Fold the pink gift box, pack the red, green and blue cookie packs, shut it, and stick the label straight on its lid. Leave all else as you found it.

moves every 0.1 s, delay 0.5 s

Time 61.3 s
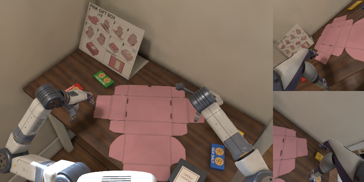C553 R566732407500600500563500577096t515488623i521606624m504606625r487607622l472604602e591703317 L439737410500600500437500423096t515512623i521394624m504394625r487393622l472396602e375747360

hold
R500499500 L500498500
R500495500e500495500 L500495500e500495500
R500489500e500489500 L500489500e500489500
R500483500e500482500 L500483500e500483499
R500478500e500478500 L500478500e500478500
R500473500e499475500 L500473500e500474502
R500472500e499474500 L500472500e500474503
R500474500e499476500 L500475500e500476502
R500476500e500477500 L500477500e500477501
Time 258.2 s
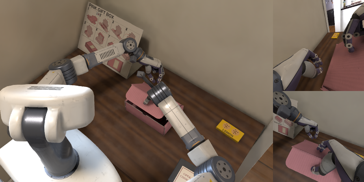C553 R513736426461591517562512578062t515508625i524586626m506585626r490540566l479539560e558707328 L520750462514593466401513494005t515463624i524443625m506443625r490460566l479461560e423703433

Rm500498499 L513520482504508500500e514504495
L512522482
L507514489
Rm499498500 L503504496500500500500
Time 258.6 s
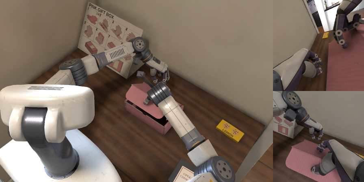C553 R513736426462591517562512577062t515508625i524586626m506585626r490540566l479539560e558707328 L525752459505596474403511522005t515463624i524443625m506443625r490460566l479461560e435701432

Rm499499500
hold
R500501500
R500503500504500496500t500508500i500496500m500496500r500500499l500501499
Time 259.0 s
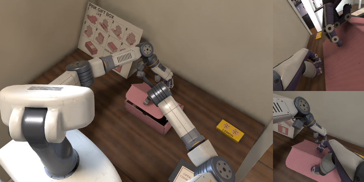C553 R513736426461591517562512577062t515508625i524586626m507585625r490540566l479539560e558707328 L529758453502598480407509535005t515463624i524443625m506443625r490460566l479461560e440702430

R499505499509501492500r500500498l500501498
R499507499513501489500r500500497e502508490
R499508499514500489500t500507500i500497500m500496500l500500498
R500508500514500489500t500506500i500497500m500495500
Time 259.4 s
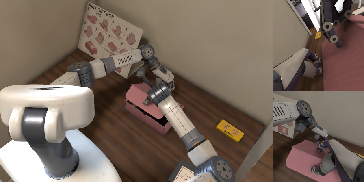C553 R512736426461591517562512578062t515508625i524586626m506585625r490540566l479539560e558707328 L530759452502598480407509536005t515463624i524443625m506443625r490460566l479461560e441703430

R500508500514500489500t500506499i500496499m500495499
R501507501514500489500t500507499i500496499
R501506501514500489500t500507499m500497500
R502507502514500489500t500507499i500498500m500497500e497512492
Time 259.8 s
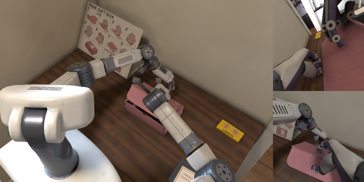C553 R512737426471592528563497578054t515513625i524582626m506582625r490540564l479540558e558709326 L530759452502598480407509535005t515463624i524443625m506443625r490460566l479461560e441703430

R502508502514500489500t500507499i500498500e497512492
R501511501515500488500t500507499e495515489
R500514498515501488500m500499500e492519487
R499517496514501489500 Lt501501501
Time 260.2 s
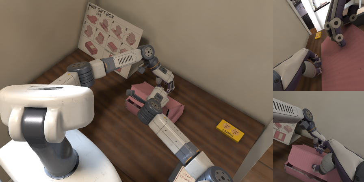C553 R513739427482589542561477576047t515515624i524578625m506577624r490540563l479540557e558713322 L530759452502598480407509535005t515463624i524443625m506443625r490460566l478461560e441702430

R499517496512500491500
R499516497509500494500r500500501
R499514497506500496500
R500509499t500509499i500498500m500499500 Lt502501500i501500500
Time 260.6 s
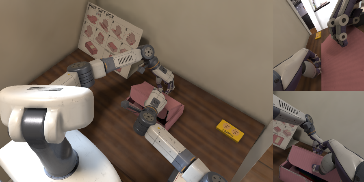C553 R513741427496581559555453569044t516516624i524575625m506575624r490540561l479539557e556718319 L530759452502598480407509535005t514463624i523443626m506443625r490460566l478461560e441703430

hold
R502502501m500499500
hold
hold
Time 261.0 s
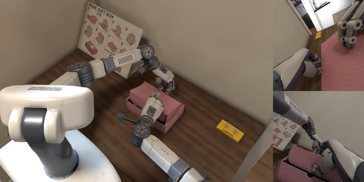C553 R511746425505572569549438561043t515516624i524575625m506574624r491541561l479539557e553724315 L530759452502598480407509535005t514463625i523443626m506443625r490460566l479461560e441703430

R501501501496501505500t499502501i500502501m500502501r499500506l500500502
R500500500492501508500t499501501i500503501m500504501
R499499499489502511500r499500506e503492507
R498499499488502511500t500499500i500504500m500505500r500500505l500500501 Li501500499
R497501498488501511500
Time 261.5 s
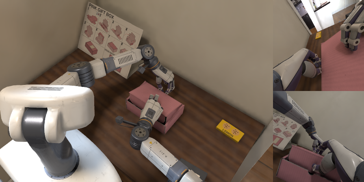C553 R511747425505571570548437561041t515517624i524573625m506573624r491541561l479539557e552726314 L530759453502598480407509535005t515463624i524443626m506443625r490460566l479461560e441702430

R496504496488500511500t500496499i500505500m500504500
R495510494488499511500t500496500i500504500m500503500 Lt501500500i499500500
R495514494488500510500t500495500i500505500m500503500r500500499
R495518494489500509500t500495500i500504500m500503500 Li499501500
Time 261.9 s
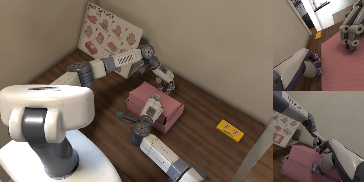C553 R510747424499578562555449566045t515517625i524576626m506577625r490540566l478539559e553725315 L530759453502598480407509535005t515464624i524443625m506443625r490460566l479461560e441702430

R495519495492500507500t500494500i500505500m500504500r500500498e499501501
R496519496495500504500i500504500m500503500r500500498 Li500500501
R497517496t500494500i500505500m500504500
R497514497i500504500m499503500
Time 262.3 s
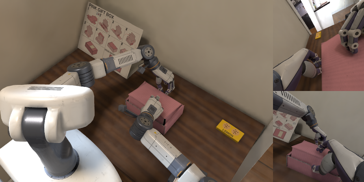C553 R508749422488586549561467572055t515513625i524581626m506584625r490540569l478539559e553723317 L530759452502598480407509535006t515464625i524443625m506443625r490460566l479461560e441702430

R497513497 Li500499500
R498512499
R499511500m498496502 Lt501500500i501499500
Rm497495503
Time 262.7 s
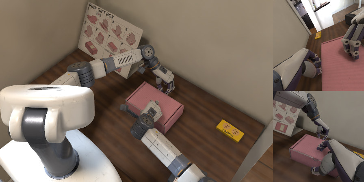C553 R507756420482589541564479574067t515506625i524587626m507591625r490540566l478539559e553723317 L530759452502598480407509535005t515464624i523444625m506443625r490460566l479461560e441703430

Rm497493503
Rm497492503
Rm497492503
Rm497491503 L499501501 B500501499
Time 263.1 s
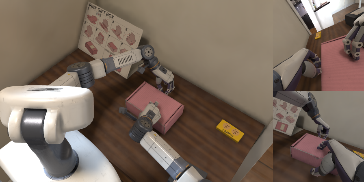C553 R506757419483589543563477574075t515503625i524590626m508596623r490540566l478539559e552725316 L530759452502598480407509535005t515464624i523443625m506443625r490460566l479461560e441703430

R499511500497499503500m497490503 B500502497
R499511500496498503500m497489503 L498501501500499500500 B500504495
R498512499496498503500 L497501501t501500500 B500505494
R498512500496498502500m496488502 L497501501499498500500 B500506493
R497513500496498502500m496488501 L496501502499498500500 B500507491
R498513500496497503500 L496501502500497500500 B499508489
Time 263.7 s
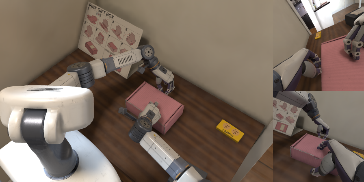C553 R506757419484589543563476573075t515503625i524590626m507595625r490540566l478539559e552725316 L530759452502598480407509535005t515463624i524443625m506443625r490460566l479461560e441703430

R498513499496497503500m497488501 L495501502500497500500 B499510488
R497513498496497503500m497487501 L494501502500497500500 B499511487
R497513499496496503500m497487500 L494502502499497500500 B499511486
R497513499495496503500m497486500 L494501503499497500500t501500500 B499512485
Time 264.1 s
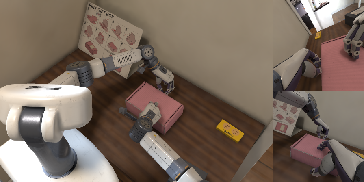C553 R506756419484588544563475573075t515503625i524590626m507594626r490540566l478539559e551725315 L530759452502598480407509536005t515463624i524443625m506443625r490460566l479461560e440703432

R497513498495496503500 L494501503500497500500 B499513483
R497513498496496503500m497485500 L493501503500496500500i499500500 B498514482
R497513498496496503500 L492501503500496500500 B498515481
R497513498496496503500 L493501503500496500500 B498516481
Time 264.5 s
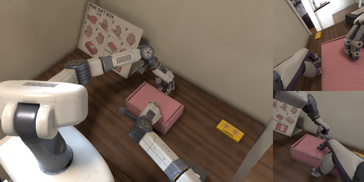C553 R506756419484588544563475573074t515503625i524590626m506593626r490540566l478539559e549725313 L530759452502598481407509535005t515463624i524443625m506443625r490460566l479461560e437704435

R497512499496496503500m497484500 L493501504500496500500 B497516480
R497512499496495503500 L493501505499495500500i501500500 B497516480
R497512498496495503500m497484500 L492501505500495500500 B497517479
R497512499496495503500m498483500 L493501505500495500500 B497517479
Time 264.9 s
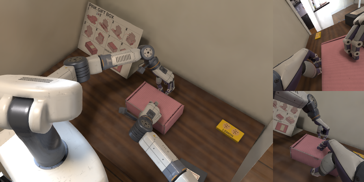C553 R506757419484588544563475574074t515503625i524590626m506593625r490540566l478539559e546724311 L530759452502598480407509536005t515463624i524443625m506443625r490460566l479461560e435704440

R497513499496496503500e504494501 L493501505500495500500i500501500 B496517478
R497512500496495503500m498483500e505493502 L493501505499495500500 B496517478
R497512499496495503500 L493501505500495500500t500501501 B496517478
R498512500496495503500m498482500 L493501506500496500500 B495517479
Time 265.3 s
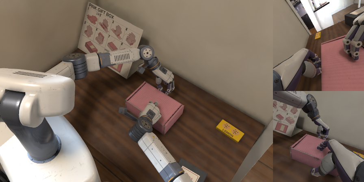C553 R506757419484588544563475573074t515503625i524590626m506593625r490540566l478539559e541723308 L530759452502598481407509536005t515463624i523443625m506443625r490460566l479461560e432705445

R498512500496496503500 L494501506500496500500 B495517479
R498513500496495503500 L494501506500496500500 B495517479
R498513501496495503500 L494502507500495500500 B495516479
R498513500496495503500m498482500 L494501506500495500500t500500499 B495515480
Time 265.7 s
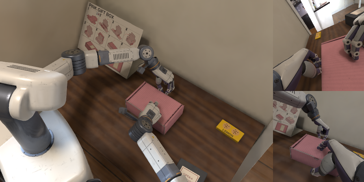C553 R506757419484588544563475573074t515503625i524590626m506592625r490540566l478539559e537721306 L530759452502598480407509536005t515463624i524443626m506443625r490460566l479461560e430705451

R498513501496496503500 L495501506499496500500 B495514481
R498513501496496503500 L496501506500496500500 B494514481
R498513501496496503500 L496501506500496500500 B494514482
R498513500496496503500 L495501506500496500500 B495513483
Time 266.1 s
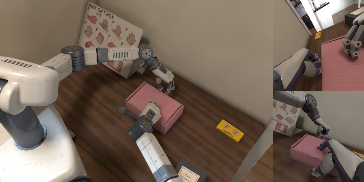C553 R506757419484588544563475573073t515503625i524590626m506592625r490540566l478539559e531719303 L530759452502598480407509536005t515464625i524443626m506443625r490460566l479461560e429705457

R498513501496496503500m497481500 L496501506499497500500i500500499 B495512484
R498513501496496503500 L497501506500497501500 B495511485
R498513500m497481499 L497501505500497501500 B496510486
R498513500496497504500 L497501505500497500500 B496509488
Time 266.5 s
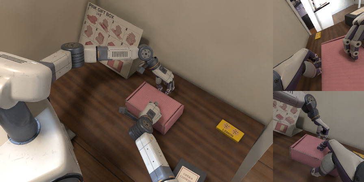C553 R506757419484588544563475573073t515503625i524590626m507592625r490540566l478539559e526718301 L530759452502598480407510536005t515463624i524443626m506443625r490460566l479461560e428705461

R498513501 L498501505i500502500 B496508489
R498513500496498503500m498481499 L498501504500498500500t500501500i500499500 B497507491
R498513500496498503500 L499501503t501497499i500501500m500502499r500500499l500500499 B497506492
L499501503500498500500r500500497l501500498 B497504493
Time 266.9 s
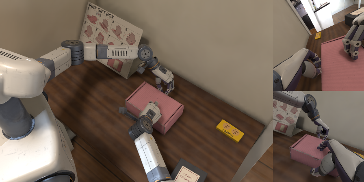C553 R506756419484588544563475573073t515503625i524590626m506591625r490540566l478539559e521716300 L530759452502598480407510536005t515463624i524443625m506443625r490460566l479461560e427704465

Ll501500497 B498503495
R497513498m498481499 L500501501r500500497 B499503496
R498513498496499503500 L501501501t500499500l500499498
Lr500499498
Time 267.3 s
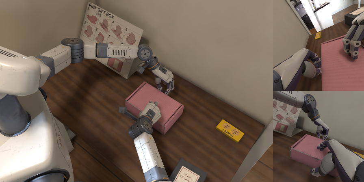C553 R506756419484588544563475573073t515503625i524590626m506591625r490540566l478539559e518715299 L530759452502598480407509536006t515463624i524443625m506443625r490460566l479461560e427704468

Lt500503501m500498500r500500502l500500502
R497513498m498481499 Lr500501503l500501503
Lm500498501
Lr500500502l500500502
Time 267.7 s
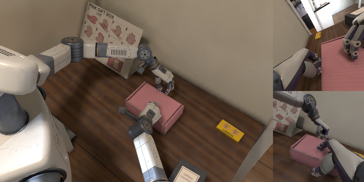C553 R506756419484588544563475573073t515503625i524590626m506591625r490540566l478539559e516715299 L530759452502598480407510536002t515461623i524443625m506445625r490460563l479461557e427704469

hold
hold
R502480496501500498500t500509500i500490500m499483500 L502487502499495500500t500509501i500490501m500491500
R503460489502501496500t500511500i500489500m500486500 L502475503498490500500i500488501
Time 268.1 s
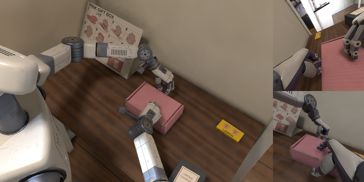C553 R506756419484588544563475574073t515503625i524590626m506591625r490540566l478539559e516714299 L530759452502598480407509536004t515462624i524443625m506444625r490460564l479461558e427704469

R506448479503501493500t500510500i500489500m501489500e513479478 L501470504497485500500i500491500
R506458466503502492500t500509500i500488500m501495500e511481467 L498476502496481501500t500503500i500498500
R509474454504502490500t500509500i500495500m500495500e503490453 L495482501495479501500i500502500
R511489447505502490500t500509500i500494500m500497500e494498442 L494485500495478501500i500502500
R512499443504502490500t501503499i499496499m500496499 L490487499495478500500
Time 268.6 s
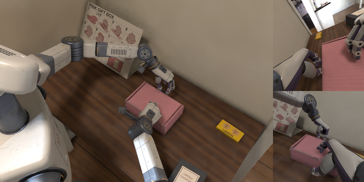C553 R506753418486588545562473573059t515507625i524585626m505578625r490540566l478539559e516714298 L530757453503598480406510533014t515467624i524438626m506438625r490460566l479461560e426703469

R511502443505502489500t501514497i499489498m500491498r500500498l501500498 L487489498495478500500
R511503443505501489500t501505499i500497499m500498499r500500499l501500500 L484492498494479501500
R511503442505501489500t501514497i500494499m500495498r500501498l500500499e472495436 L483495498494478501500
R512503442504502489500t499495501i500504501m500505501r500500501l500500501e470489438 L482498498495478501500
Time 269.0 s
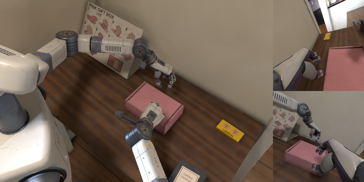C553 R510739405497587549560462570038t515519625i524573626m506571625r490540566l478539559e520708286 L529748453508597476401510508023t515472625i524434626m506434625r490460566l479461560e421699473

R512503443504502489500i500504501 L482500497495478501500
R512503443505502490500m500505502 L482500497495478501500
R513503443505502490500 L481501497495478501500
R513503443505502489500e459480454 L482500496495479500500
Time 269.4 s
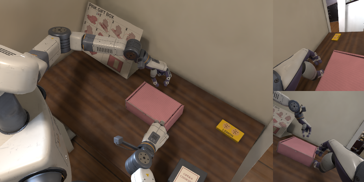C553 R515739384510583555556449566022t516529623i523566624m506566624r490540565l479539558e513709262 L525743453515595472403509480023t515472625i524434626m506434626r490460566l479461560e413696476

R512503445505502489500e463476461 L482500496495479501500
R512504445504502489500 L483501497495479501500
R512504446504502490500 L483501497495480501500
R512507447504502490500 L488501498497486500500
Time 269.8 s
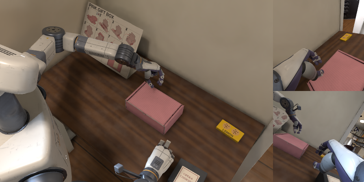C553 R520739362523577559550438561030t515525624i523569625m506570625r490540566l479539559e501705239 L518743452522593472413506452023t515472625i524434626m506434626r490460566l479461560e406696476

R512512449505502490500 L494500499498493500500
R512526463504501493500
R511540481
R507536497
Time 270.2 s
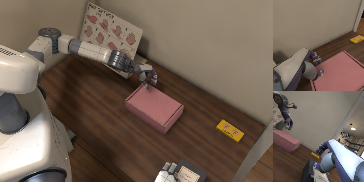C553 R526740341535570563542428556031t514524624i523570625m506570625r490540566l479539559e486696223 L511743450529592473429502430023t515472625i524434626m506434626r490460566l479461560e402697476

R503520501
hold
R500500500
hold
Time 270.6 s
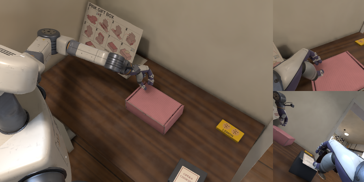C553 R530746324544562565535421551031t514524624i523570625m506570625r490540566l479539559e481686217 L509743450532591474436500423023t515472625i524434626m506434626r490460566l479461560e400698476

hold
hold
R501499500
hold
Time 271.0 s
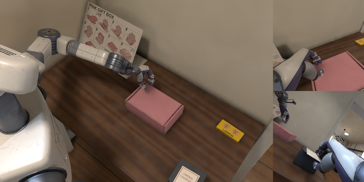C553 R532754323544562565535421551031t514524624i523570625m506570625r490540566l479539559e481693219 L509743450532591474436500423023t515472625i524434626m506434626r490460566l479461560e400698476

hold
hold
R505503507t501502500m500499500
R509505513t501507499i500497500m500496499r500500499l500500499
R510506516t501502500i500499500m500498500r500501500l500500501
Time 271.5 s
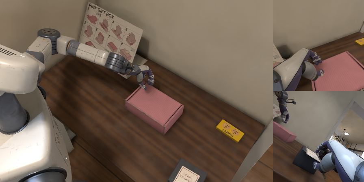C553 R532753323544562565535421551031t514524624i523570625m506570625r490540566l479539559e481693219 L509743450532591474436500423023t515472625i524434626m506434626r490460566l479461560e400698476

R509504514t501509498i500495499m500495498r500500499l500500499
R505502508t500501500i500499500m500499500r500500501l500500501
Rt500508498i500495499m500496499r500500498l501500499
R500500500t499498501i500500501m500500501r500500501l501500501
Rt500505499i500497499m500497499r500500498l500500498
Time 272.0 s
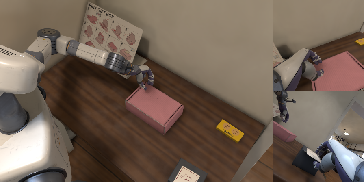C553 R534755326544562565535421551025t515528624i523568625m506568625r490540565l479539559e482696220 L509743450532591474436500423023t515472625i524434626m506434626r490460566l479461560e400698476

Rt500499502i500497501m500497501r500500501l500500501
hold
Rt500500502i500497501m500497501
Rt500503500i500494500m500495500
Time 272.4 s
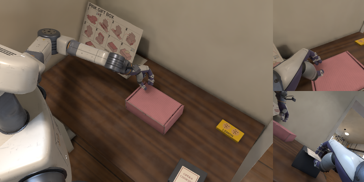C553 R536755329544562565535421551016t516533622i523564625m506564624r490540565l479539559e483699222 L509743450532591474436500423023t515472625i524434626m506434626r490460566l479461560e400698476

Rt500505500i500494500m500495500
Rt500505500i500493500m500495500
Rt500504500i500494500m500495500
Rt500505500i500495499m500495500
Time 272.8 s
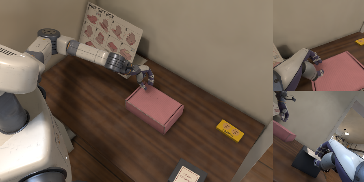C553 R536755329544562565535421551014t515533624i524562626m506562625r490540566l479539559e483699222 L509743450532591474436500423023t515472625i524434626m506434626r490460566l479461560e400698476

Rt500504498m500499499
Rt501512495i498493497m500496497r500500498l500500498
Rt502519492i497489495m499492495r500500497
R500500500t502520492i497488495m499490495l501500497
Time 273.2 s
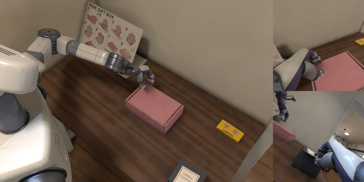C553 R536755329544562565535421551003t515537625i524555626m506556625r490540566l479539560e483699222 L509743450532591474436500423023t515472625i524434626m506434626r490460566l479461560e400698476

R500496500i497488495r500500497
R500491500t502518493r500500497l501501498
R501485501t502517493i496488495r500500497l500500498
R502481502t502516493r500500497l500500498
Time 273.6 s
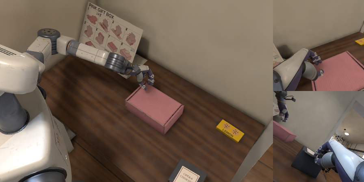C553 R536755329544562565535421551000t515539624i524554626m506554625r490540565l479539559e483699222 L509743450532591474436500423023t515472625i524434626m506434626r490460566l479461560e400698476

R504477506l500500498
R507475510i498488495r500501497l500501498
R509470513
R509467513l500501498
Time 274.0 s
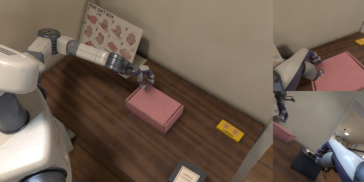C553 R536753330544562565535421551000t515542623i524553626m506553625r490540561l479540556e483699222 L509743450532591474436500423023t515472625i524434626m506434626r490460566l479461560e400698476

R506461510
R503459506r499501499
R501471503
hold
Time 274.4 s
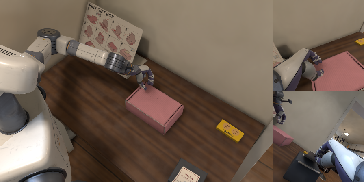C553 R538744332544562565535421551000t515543623i523553626m506553625r490541558l479540553e483695221 L509743450532591474436500423023t515472625i524434626m506434626r490460566l479461560e400698476

R500499501500499500500m499491495r500502499l500501499
R501500500
hold
hold
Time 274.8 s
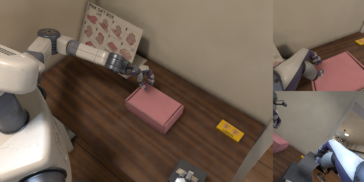C553 R540730336544562565535421551000t515543623i523553625m506553625r490541557l478541552e485691220 L509743450532591474436500423023t515472625i524434626m506434626r490460566l479461560e400698476

R496499520500501500500e508516510
R492499541500502500500e517532522
R488499557499502501500e525540532
R488499558498502501500e529536538
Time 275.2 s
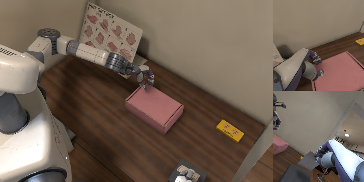C553 R540728336543562566534421552000t515543623i523553625m505553625r490543556l478542551e485690220 L509743450532591474436500423023t515472625i524434626m506434626r490460566l479461560e400698476

R487499557498502501500e530533543
R487499556498502500500e530531547
R487499556499502500500e528529552
R488499556499502501500
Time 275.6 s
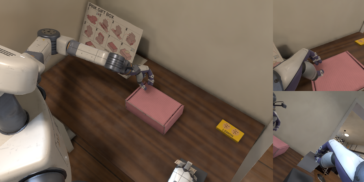C553 R539728343544562565535421551000t515543623i523553625m505553625r490543556l478542551e487695223 L509743450532591474436500423023t515472625i524434626m506434626r490460566l479461560e400698476

R488499557499502501500
R488499557498502501500t503514494
R488499556499502501500e514519562
R488498556499502501500e511515562
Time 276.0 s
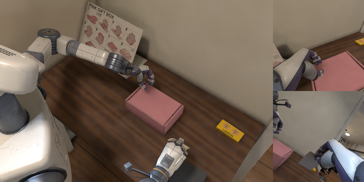C553 R534728367545564563537423551000t515543623i523553625m505553625r490543556l478542551e498708239 L509743450532591474436500423023t515472625i524434626m506434626r490460566l479461560e400698476

R487498556499502501500e507513563
R488498556499502500500e502511563
R488498556499502500500e498508563
R488500555499502500500e495505561
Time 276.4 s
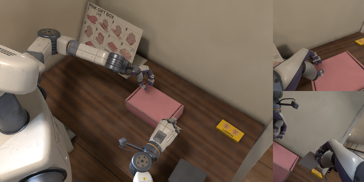C553 R529728389546565560540424552000t515543623i523552625m505553625r490543556l478542551e506719261 L509743450532591474436500423023t515472625i524434626m506434626r490460566l479461560e400698476

R491508553e491505555
R494514546500501500500e488505545
R497513529
R498507512
